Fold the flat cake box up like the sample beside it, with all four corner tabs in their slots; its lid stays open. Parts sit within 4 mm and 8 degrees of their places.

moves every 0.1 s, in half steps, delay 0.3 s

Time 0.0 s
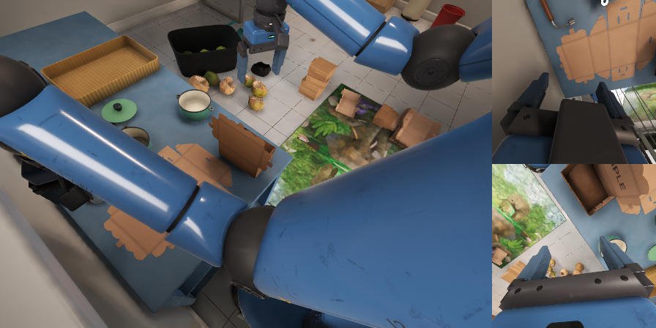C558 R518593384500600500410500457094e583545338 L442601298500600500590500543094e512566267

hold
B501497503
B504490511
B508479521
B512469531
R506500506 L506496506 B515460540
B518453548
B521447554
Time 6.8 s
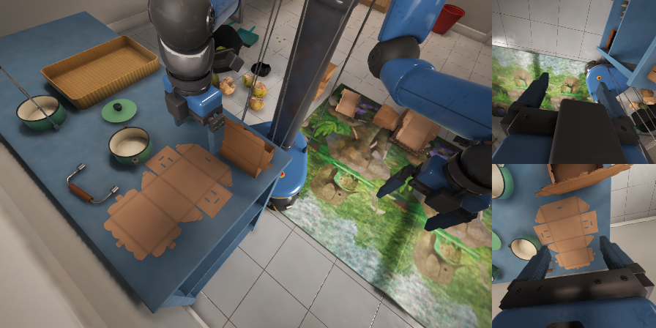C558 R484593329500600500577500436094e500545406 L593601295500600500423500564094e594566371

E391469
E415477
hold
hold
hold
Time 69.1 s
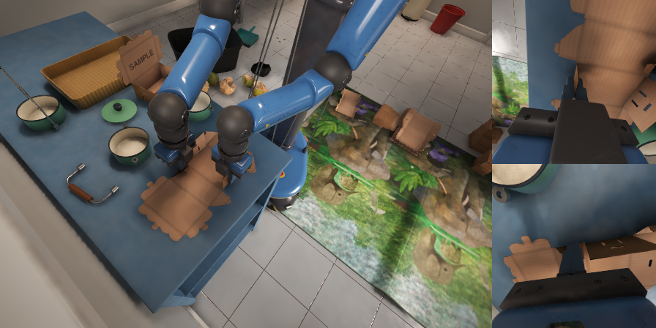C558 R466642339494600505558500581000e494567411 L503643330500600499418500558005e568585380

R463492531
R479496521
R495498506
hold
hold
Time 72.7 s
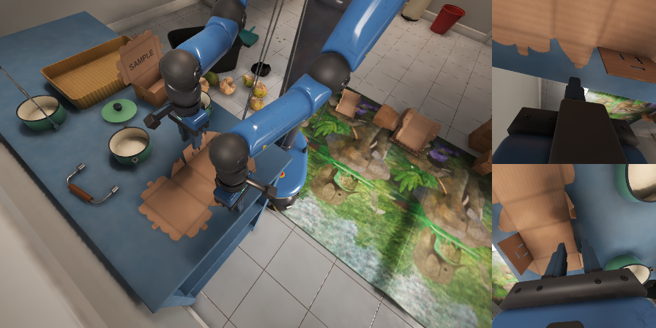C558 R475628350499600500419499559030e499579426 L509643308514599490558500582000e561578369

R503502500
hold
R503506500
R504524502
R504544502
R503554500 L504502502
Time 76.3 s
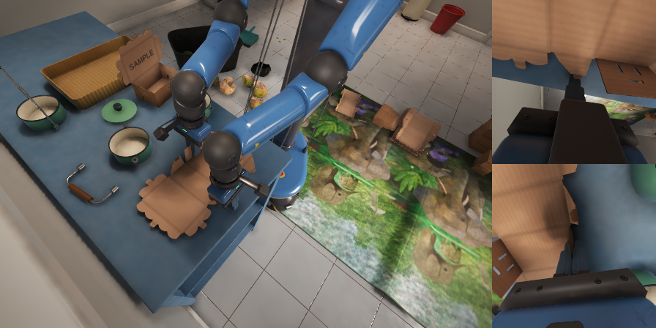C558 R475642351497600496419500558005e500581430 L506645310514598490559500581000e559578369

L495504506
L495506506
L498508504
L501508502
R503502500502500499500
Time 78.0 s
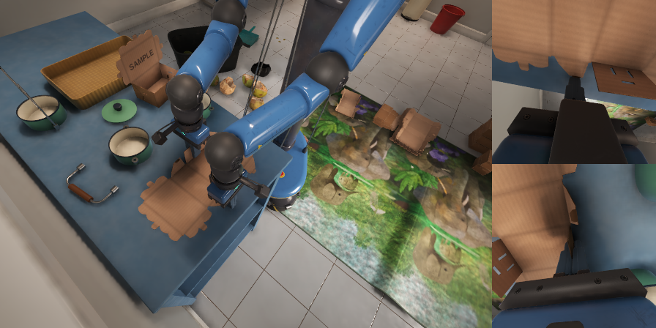C558 R475642351499600499419500558005e499579427 L504645311508600495559499581000e560578369

R503500500 L498502504
R502500499498500501500 L498500504
L500498503
L500494503
R504502499502500499500 L498490504
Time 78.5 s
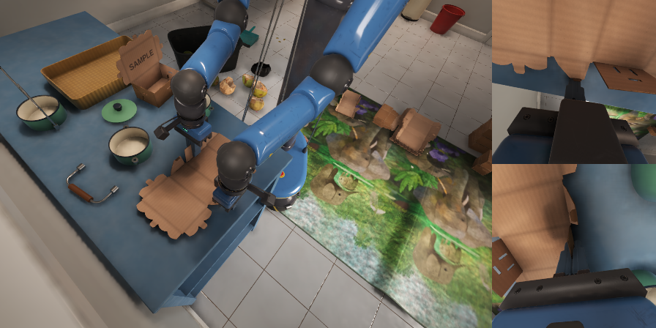C558 R475642351497600494419501558005e501581431 L504646311500600500559500581000e562579368

R504502499503500498500 L496488505500500500500
R503504498505498496500 L495488506499500498500
R503504498506498495500 L492490509496500495500
R503504498506500495500 L487494510495500494500
L484498512496500495500
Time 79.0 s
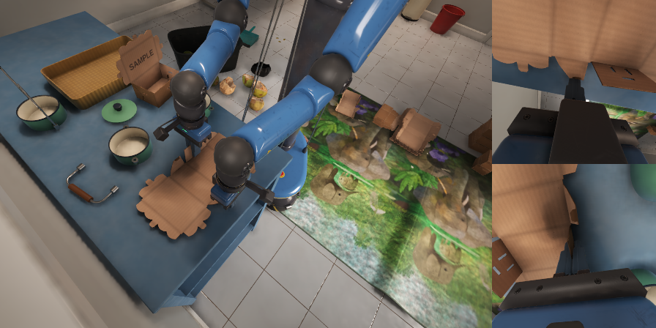C558 R475642351498600497419500559005e500580429 L503643312501600500559500581000e562579368

L482500516498500497500
L481502517
R504502499500498500500 L484502515
L485504514500500500500
R503500500 L489506511
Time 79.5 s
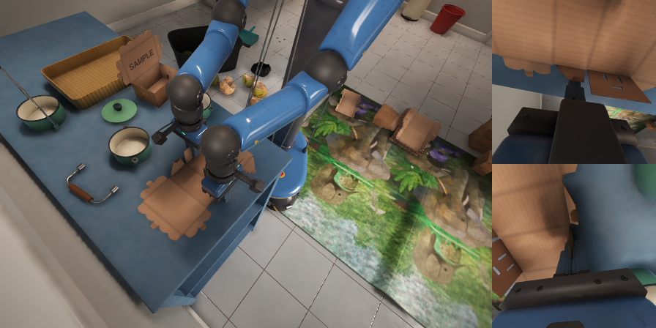C558 R475642351500600500419500559005e499579427 L498642315505600496559500581000e558578369

L495504506
L501502502
L515496491
L533490480
L543490474
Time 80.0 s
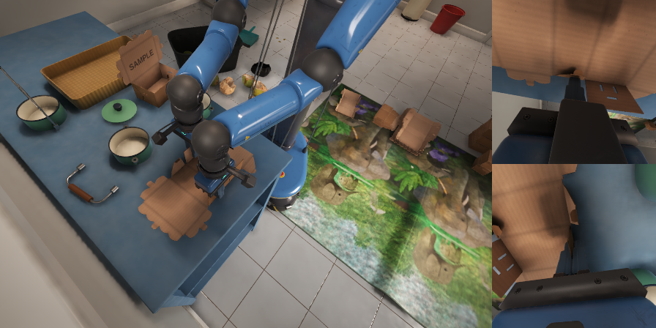C558 R475642351500600500419500558005e499579427 L495643317505600496559500581000e556577370

L548492473
L555498490496500495500
L562506515493500490500
L564508537493500490500
L560508552495500494500
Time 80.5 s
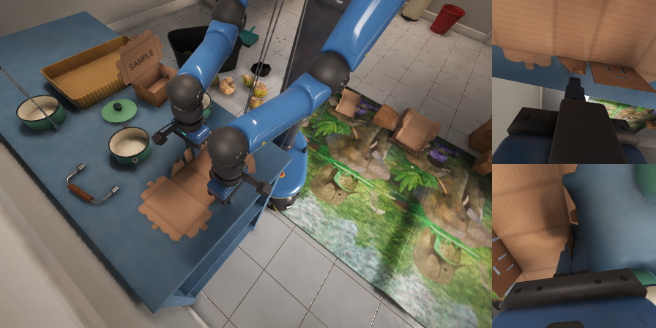C558 R475642351500600500419500558005e499579427 L504640312505600496559500581000e561579369

L556508560496500495500
L553510563
L545510556500500497500
L538508546500500497500
L528506534499500498500
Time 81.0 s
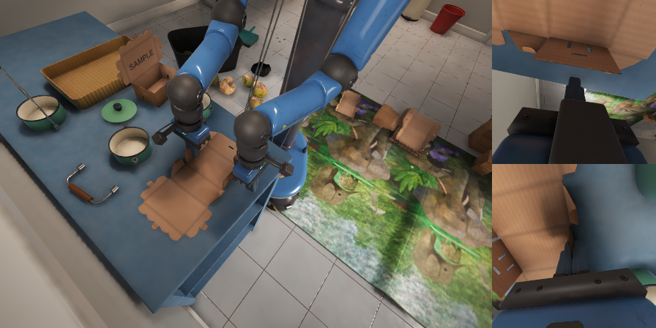C558 R475642351500600500419500558005e499579427 L521642326512599491559500581000e576588385

L520504523
L513504513
hold
L504502502
hold
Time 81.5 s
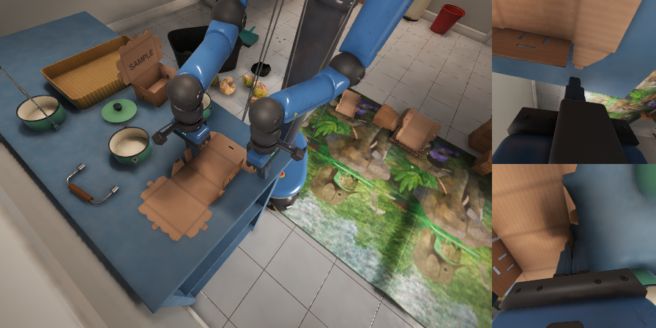C558 R475642351500600500419500558005e499579427 L528643335513599490559500581000e584590392

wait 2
R502500499503500498500 L498508504
R502500499505500496500 L490514507
L492514506
L496508505
R503500500 L498504504
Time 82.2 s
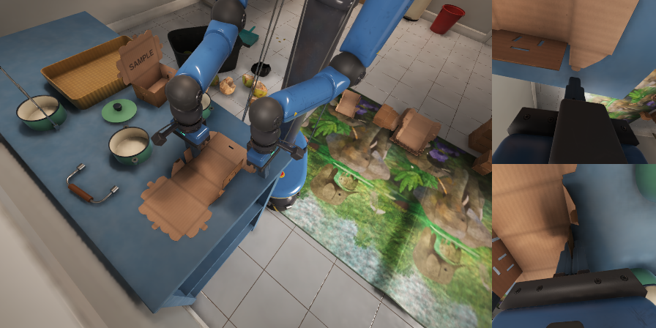C558 R475642350501600502419500558005e499578426 L527645336513599490559500581000e583590392

L498502504
L500500503
L500498503
L498498501
L497496502
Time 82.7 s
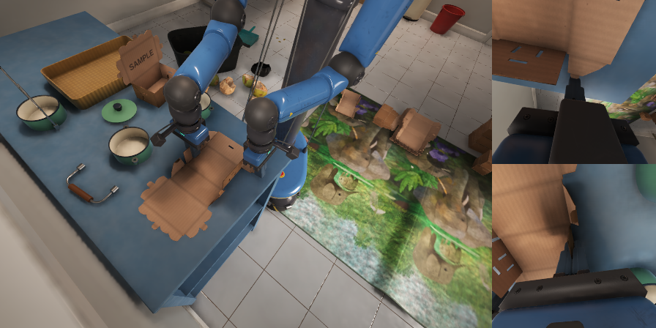C558 R475642350501600502419500558005e498578426 L526645337514599490559500581000e583590392

R504502499498500501500 L495496504
R506502501497502502500 L495496504
R506502501496502501500 L492496506
L493498508
R503502500 L495502506
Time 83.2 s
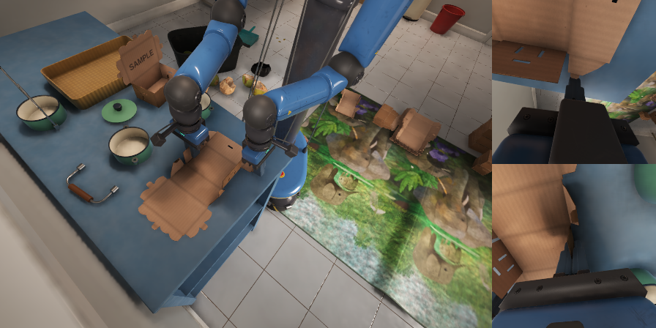C558 R475642351500600501419499558005e499579427 L524644338514599490559500581000e583589392

L495506504
L497510502
L501512502
hold
hold
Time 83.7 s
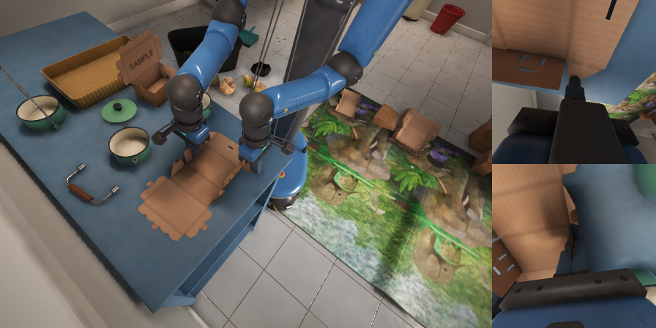C558 R475643351500600500419500558005e499579427 L522645339514599490559500581000e582589392

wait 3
L504504499
L506498498502500503500
L511492494505500506500
L514496492507500510500
L514504492510500513500
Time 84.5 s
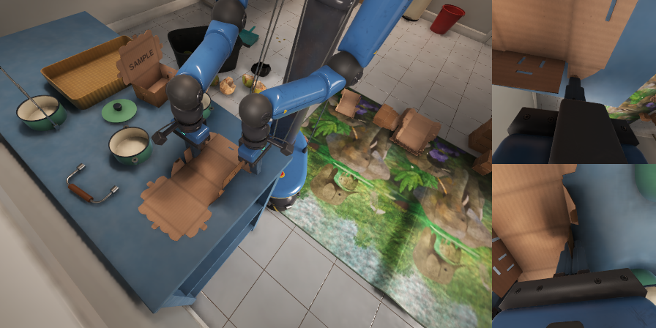C558 R475643351500600500419500558005e499579427 L522645339512599491559500581000e582589392

R503500500502500499500 L511510494511500514500
R502500499503500498500 L504512499511500514500
R502500499503500498500 L500510503
L498506504
R503500500502500499500 L498502504
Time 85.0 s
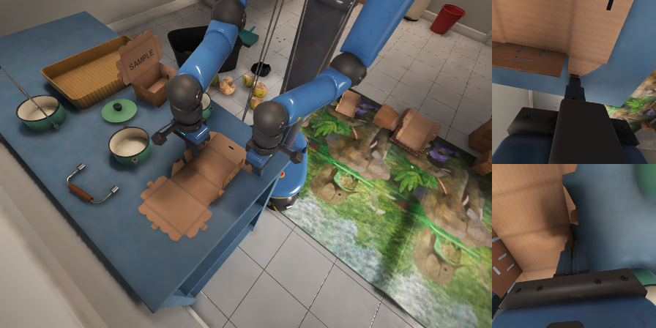C558 R475642351501600500419500558005e499579427 L525645337502600499559500581000e584590392

L498498501
R503502500500500500500 L498494501
R503502500498500501500 L500490503
R504502499497500502500 L496486505
R504502499497500502500 L494486505497500500500
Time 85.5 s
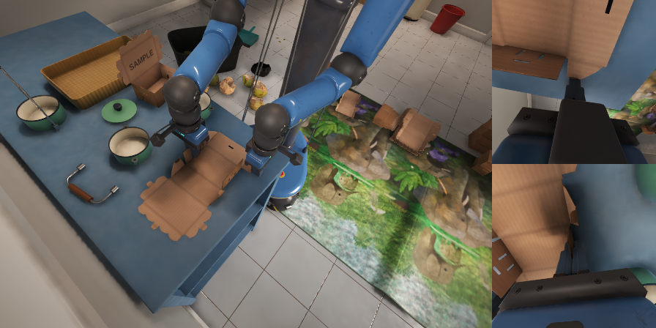C558 R475642350502600502419500558005e498578426 L523645338501600500559499581000e585590392

L492488509495500496500
R506502501498502501500 L490492513495500494500
L485496514496500495500
L483498513498500497500
L483500513
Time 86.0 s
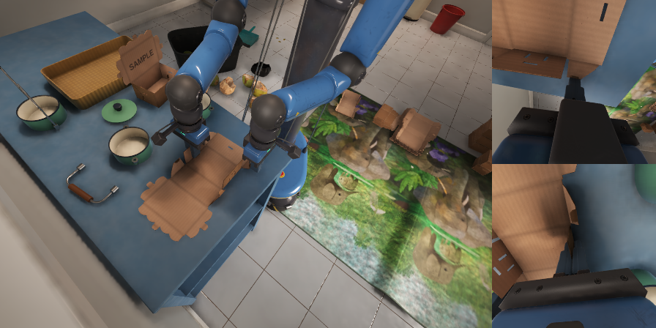C558 R475642350500600500418500558005e499579427 L522642340503600498559500581000e584590392

L483502513
L492502509
hold
L512498493
L525496483500500500540
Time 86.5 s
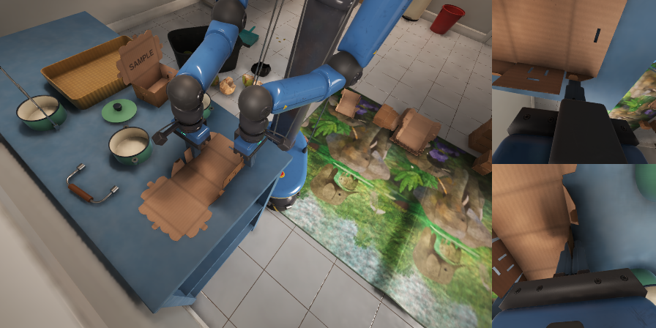C558 R475643351500600500419500558005e499579427 L516641343505600496559500581000e582589392

L536496475500500500540
L539496472500500500540
L527498482500500500540
L511500494500500500538
hold
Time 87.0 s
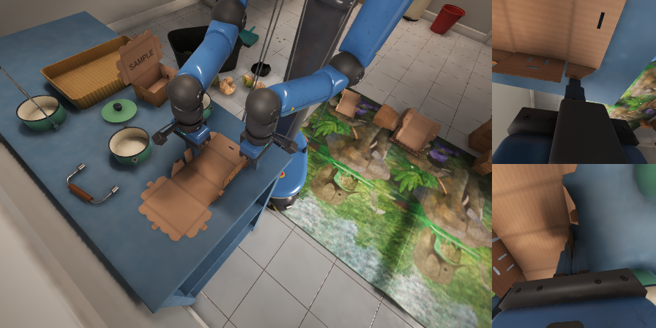C558 R475643350500600500419500559005e499579427 L522640340505600496559500581005e583589392

hold
hold
hold
R503500500502500499500 L499494516496500505500
R502500499503500498500 L496486534493500510500
R501500502503500498500 L491482545488500514500
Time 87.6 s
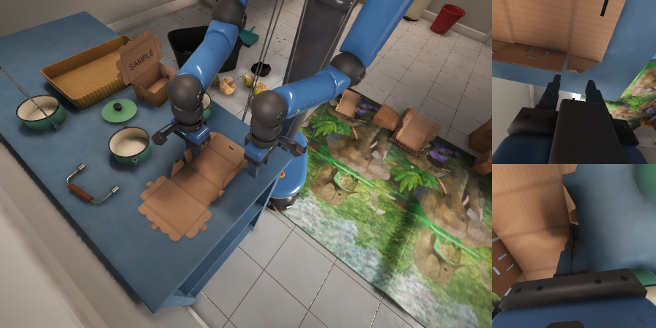C558 R475643350500600500419500559005e499579427 L524640338505600496559500581050e584590392

R501500502503500498500 L485482549488500517500
R503500500506500498500 L470488546486502518500
L458500537488502517500
R502500499503500498500 L464518522491500512500
R502500499503500498500 L477530510495500509500
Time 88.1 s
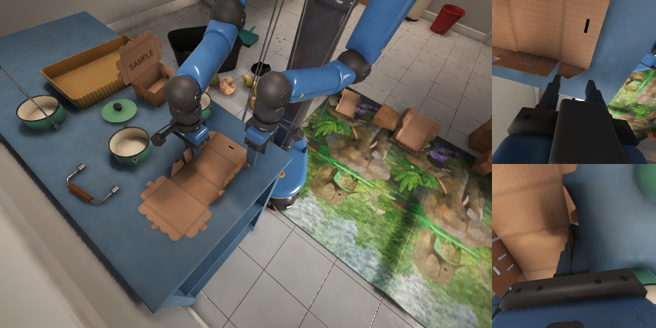C558 R475642351502600502419500559005e498578425 L520635349494599487558514580050e593590400

R502500499503500498500 L490530503
L498524497
L497516492
L496508488
L498504491
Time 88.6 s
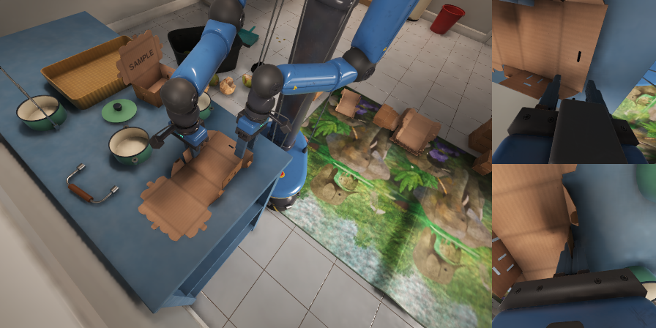C558 R475642350504600506419500559005e498577423 L513640353485597481557524579050e595590401

L499500496
R504502502498498501500 L499492496502500499500
R505502504497498502500 L498484494
R505502504495498504500 L495482491503500498500
R505504504495498504500 L494482489506500495500
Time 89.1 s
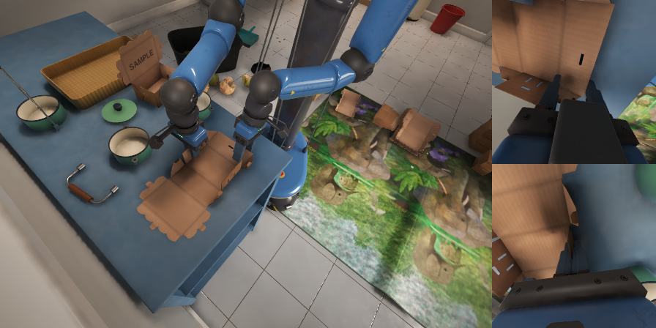C558 R475642350503600505419500559005e497577423 L512642351486597481557524579050e593590400

R505504504497498502500 L492482486511500491500
R506504501497498502500 L491486482514500492500
L488492481514500492500
L490498480513498490500
L492504483511498491500
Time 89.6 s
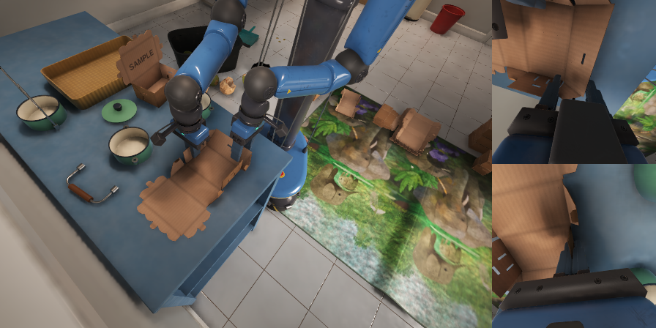C558 R475642350500600500419500559005e499579427 L509636349491599488559514580050e584590395

L495506486508500494500
L497504492505500496500
L500502497
hold
L504502499500500500460
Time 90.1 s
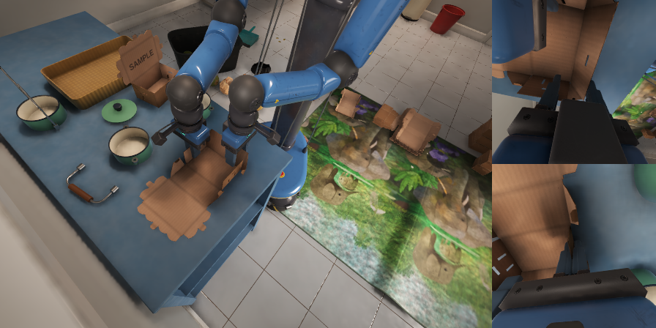C558 R475643350499600500419500559005e499579427 L507636345498600499559502581050e577588389

L503502500500500500460
L503502500500500500460
hold
L503502500500500500460
hold
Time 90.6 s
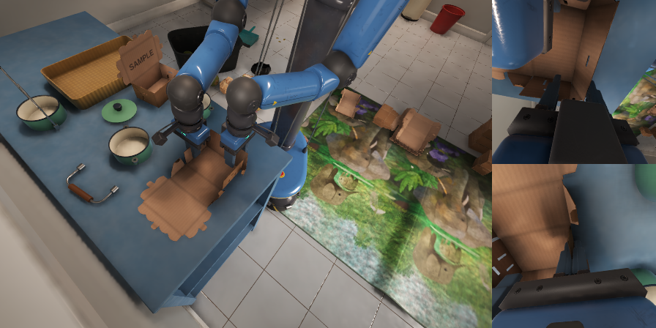C558 R475643350499600500419500559005e499579427 L507636344499600499559501581048e576588388

hold
hold
hold
hold
hold
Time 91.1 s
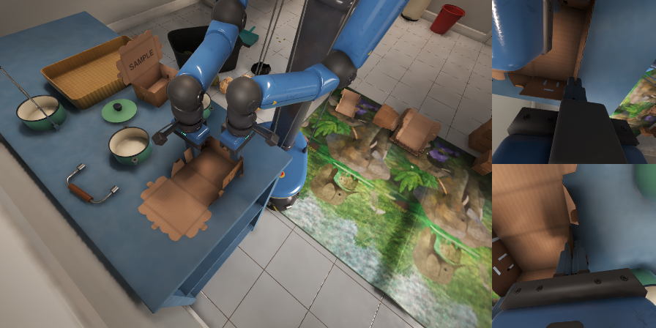C558 R475643350499600500419500558005e499579427 L506636345499600499559501581001e576588388

hold
R503502500500500500540
R503502500500500500540
R503500500500500500540
R503500500500500500540
R503500500500500500540
R503502500500500500540
R502502499500500500527
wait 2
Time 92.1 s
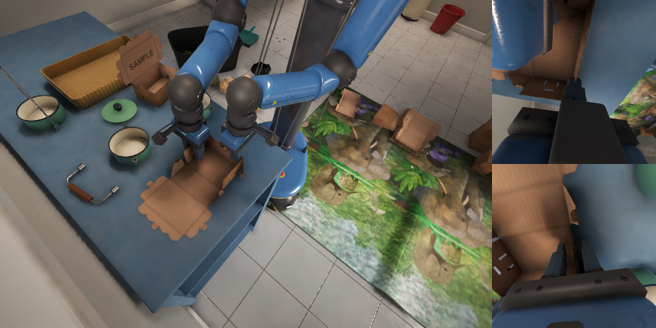C558 R475642351500600500419500559038e499579427 L507636345499600499559501581001e576588389

hold
R507496510
R518488524
R526484530
R525486529
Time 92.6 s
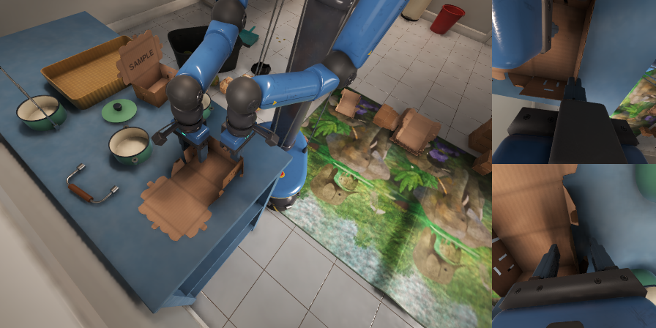C558 R475642351500600500419500559058e499580428 L507636345499600499559501581001e576588389

R516490521
R509496508
hold
hold
R503502500500500500460
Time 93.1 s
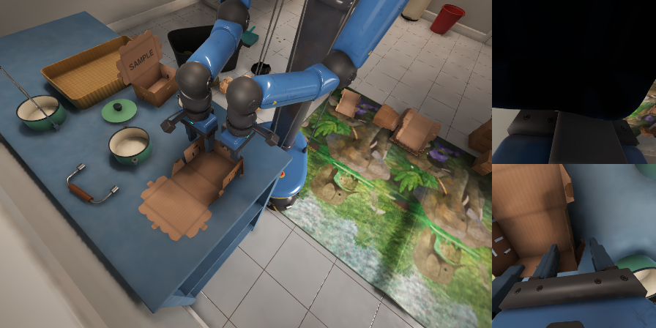C558 R480639357500600499419500559058e502583435 L507636345499600499559501581001e576588389

R503500500500500500460
R501500502500500500460
hold
hold
R502502499501500502460
R504502499501500502468
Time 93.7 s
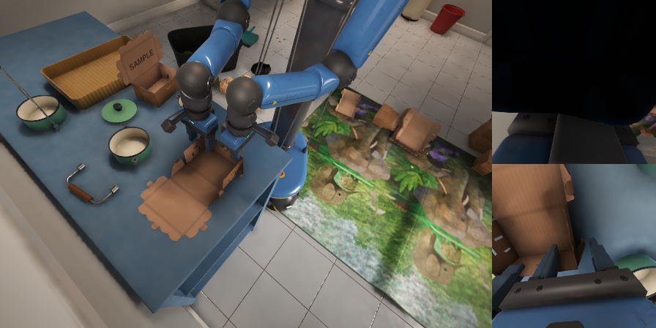C558 R480639357500600500419500559058e502583435 L507636345499600499559501581001e576588389

hold
hold
hold
hold
hold
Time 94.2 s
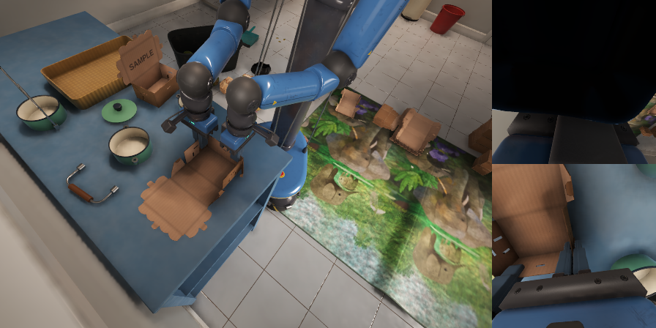C558 R480639357499600500419499559005e502583434 L507636345499600499559501581001e576588389

R503500500500500500517 L502502499498500501515
hold
hold
hold
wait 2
R499500496492500506500 L503492500
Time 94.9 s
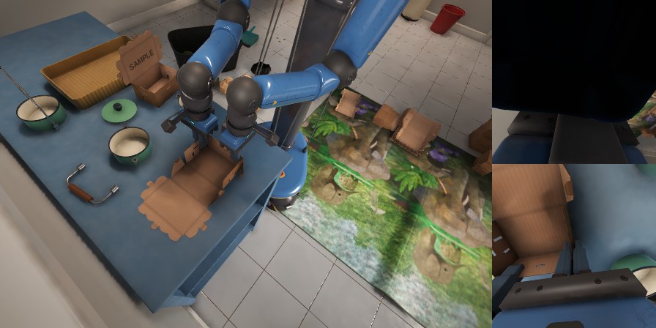C558 R480639357499600500419499559022e502583434 L506636344499600499559502581013e576588389

R495500491478500514500 L503472500
R493498488469500522500 L509458495501500502484
R491496485462500529500 L517454487
R491494482456500534500 L525466473504500502500
R491492482453500534500 L535488460505500504500
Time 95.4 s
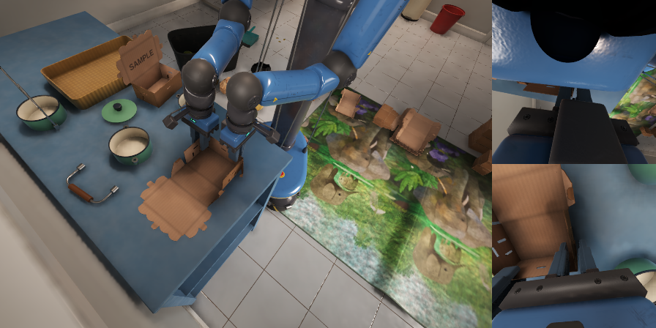C558 R478638355490599486419500559022e504586441 L507631344498600499559502581016e576588388

R489490483454500533500 L542504453506500505500
R489490483454500533500 L543510451505500506500
R491488485454500533500 L534524462505500506500
R492486486456500534500 L519546478505500506500
R495488486459500532500 L507556490505500506500
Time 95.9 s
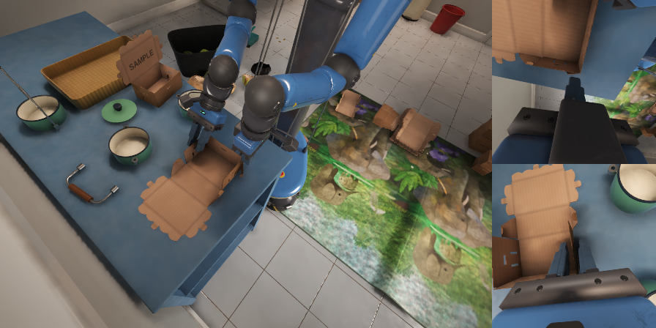C558 R475636351464580452419500559022e509590457 L515627335495600503559500581000e577588386

R496490488462500526500 L504552495504500505500
R498492491470500520500 L500542497501500504500
R500494493478500517500 L502532499501500504500
R500496497486500511478 L502520499
hold
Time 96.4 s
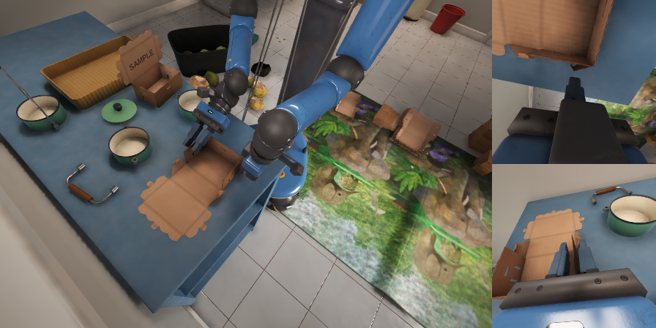C558 R473632348447544427419500559022e511590468 L518639330490599508559500581000e579588384

L503502500
hold
hold
hold
hold
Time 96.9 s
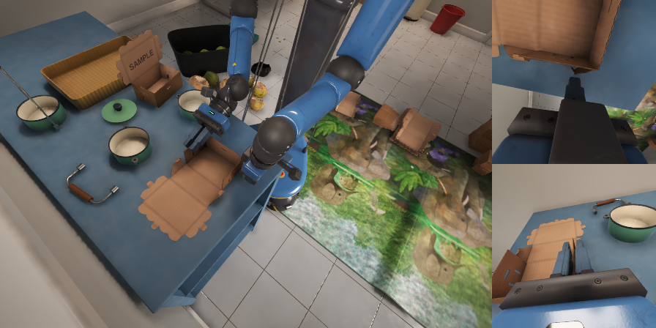C558 R472631347445534424419500559006e511590468 L517642330489599508559500581000e580588385

hold
L493502508
L484502512
L483500513
L486500511
L490502510
L493502508
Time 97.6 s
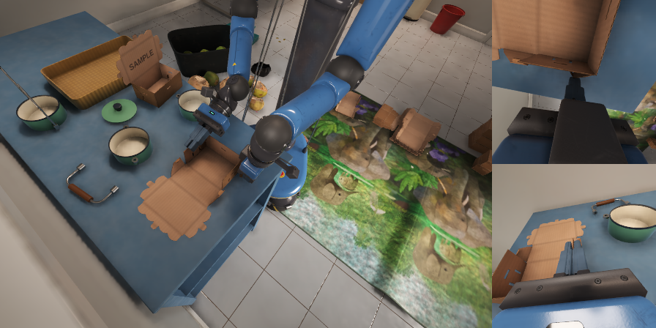C558 R472631347445534424419500559005e511590468 L515642332489599508559500581000e579588385

L495502506
L495502506
L496502505
L498500504
hold
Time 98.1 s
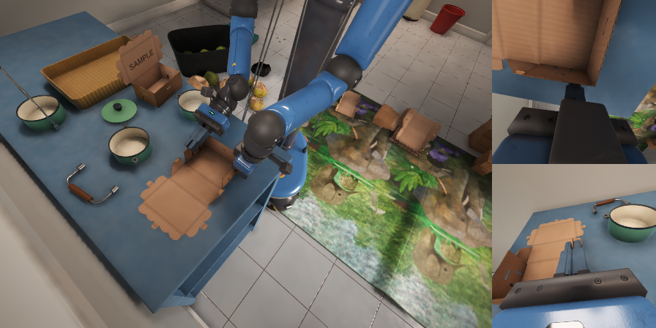C558 R472631347445534424419500559005e511590468 L512642334489599508559500581000e578588385

hold
R504502499 L502502499
hold
L504502499
L514502492
L525502483
R503500500505500496500 L533500480
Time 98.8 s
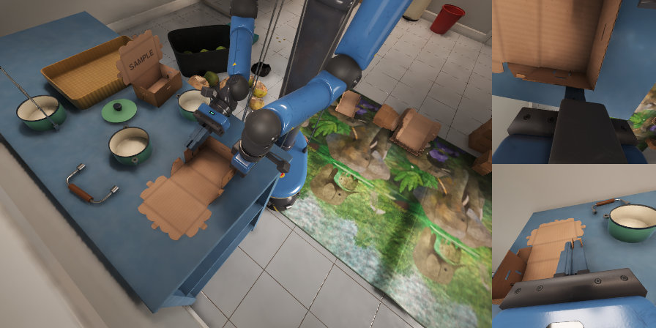C558 R472631347444534424419500559005e511590468 L511642335489599508559500581000e578588385

R503498500514500492500 L534500482
R502498503522500486500 L525502490
R505498504527500479500 L516502498
R508498504530500477500 L509502505
R508500504531500478500 L508502507
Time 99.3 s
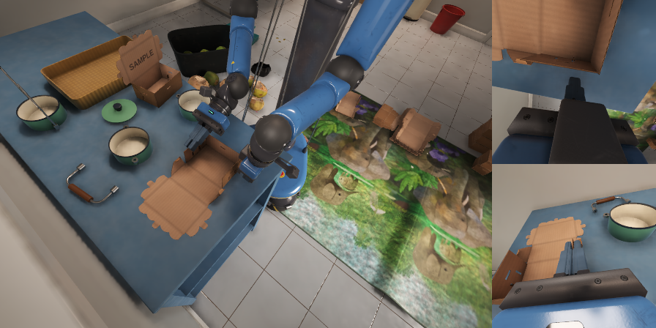C558 R472631347446539426419500559005e511590468 L517642331488599508559500581000e580588385

R508504504531500478500 L506502505
R508504504531500478500 L506502505
R509504505533500477500 L508502507
R509506508532500476500 L508500507
R508508507530500477500 L508500507
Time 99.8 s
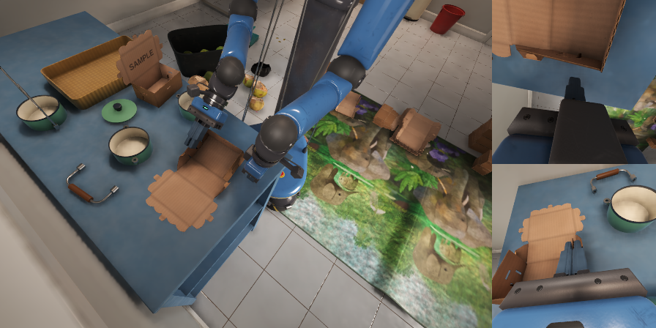C558 R473630348458570442419500559005e510590460 L519642332488599508559500581000e581589387

R508508507531500478500 L506502505
R508510507531500478500 L506502505
R508512507531500478500 L506502505
R506512508533500477500 L508502507
R509514508533500477500 L508502507
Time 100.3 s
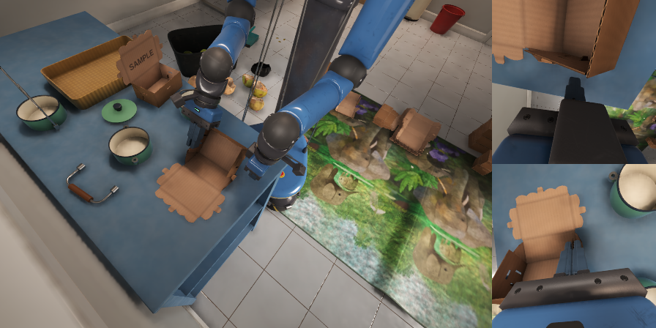C558 R475632350476591466419500559005e506587446 L520642333489599508559500581000e583589388

R509514508531502478500 L508502507
R509514508531500478500 L506502505
R509516508530500477500
R508518507529500478500
R508518507528500481500
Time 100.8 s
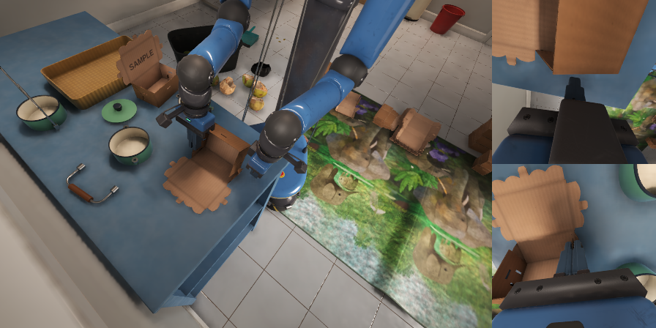C558 R476635352494600492419499559005e502583433 L522642335489599508559500581000e584589390

R506516508525500483500
R505512506519500485500
R505510504514500489500
R504506502508500494500 L498500504
R504502502503500498500 L493500508
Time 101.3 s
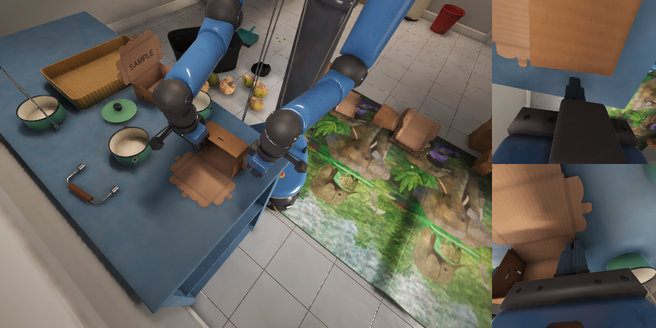C558 R477639354514597520419499558005e495573418 L522642335489599508559500581000e584589390

R504502502 L489502511
L487502513
L487502513
L487502510
L490502507
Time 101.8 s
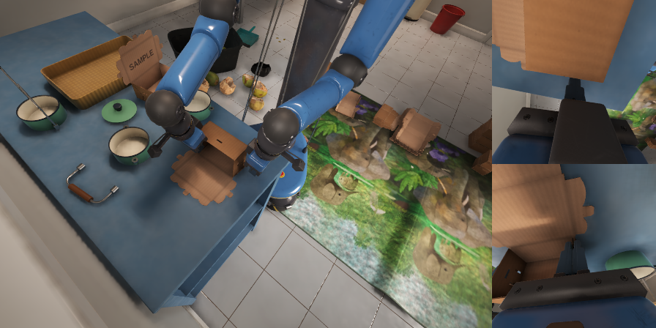C558 R478640355519594527419500558005e493569413 L520642337489599508559500581000e584589390

L495500506
L496502505
L498502504
L498502504
L498502504
